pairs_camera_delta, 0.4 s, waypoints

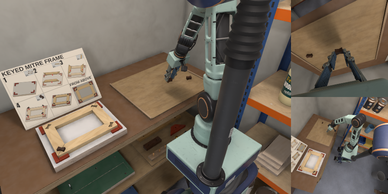R 137 -114 1170, -17 53 83, -86 33 -38, 29. Base. Camera 732, -4 -80 -60

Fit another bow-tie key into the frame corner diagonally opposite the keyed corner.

position x=-137 y=+37 z=-43 rotation rx=+0.0 ry=+10.0 rz=+8.2 grip=-10
